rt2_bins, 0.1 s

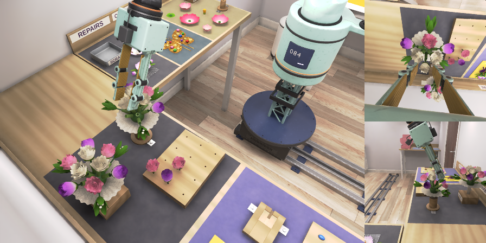R 1014 -239 222, 47 0 -88, 5 100 3, 53. Camera 1332 248 778, -49 -41 -77, -64 77 -1

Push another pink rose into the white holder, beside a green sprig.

0 128 128 128 128 128 128 178
